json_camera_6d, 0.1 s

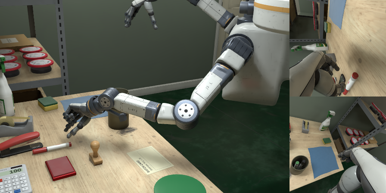R -14 -279 1279, -2 93 38, -95 -14 29, 96, tips 15 -12 123, 21 106 124, 4 106 125, -13 107 122, -28 104 102. L -276 127 1179, -64 77 0, 41 35 -84, 20, tips 15 -23 124, 15 -71 125, 7 -44 74, -10 -41 66, -22 -39 60. Camera 624, 2 -93 -38
{"right": {"position": [-0.014, -0.279, 1.279], "rotation": [-0.323, 0.353, -0.878, -0.946, -0.136, 0.294], "gripper": 0.096, "thumb": [0.015, -0.012, 0.123], "index": [0.021, 0.106, 0.124], "middle": [0.004, 0.106, 0.125], "ring": [-0.013, 0.107, 0.122], "little": [-0.028, 0.104, 0.102]}, "left": {"position": [-0.276, 0.127, 1.179], "rotation": [0.648, 0.538, 0.540, 0.412, 0.349, -0.842], "gripper": 0.020, "thumb": [0.015, -0.023, 0.124], "index": [0.015, -0.071, 0.125], "middle": [0.007, -0.044, 0.074], "ring": [-0.010, -0.041, 0.066], "little": [-0.022, -0.039, 0.060]}}

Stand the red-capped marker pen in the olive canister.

{"right": {"position": [-0.014, -0.279, 1.279], "rotation": [-0.323, 0.353, -0.878, -0.946, -0.135, 0.294], "gripper": 0.096, "thumb": [0.015, -0.012, 0.123], "index": [0.021, 0.106, 0.124], "middle": [0.004, 0.106, 0.125], "ring": [-0.013, 0.107, 0.122], "little": [-0.028, 0.104, 0.102]}, "left": {"position": [-0.276, 0.132, 1.180], "rotation": [0.644, 0.538, 0.544, 0.417, 0.348, -0.839], "gripper": 0.020, "thumb": [0.015, -0.023, 0.124], "index": [0.015, -0.071, 0.125], "middle": [0.007, -0.043, 0.074], "ring": [-0.010, -0.041, 0.065], "little": [-0.021, -0.039, 0.060]}}
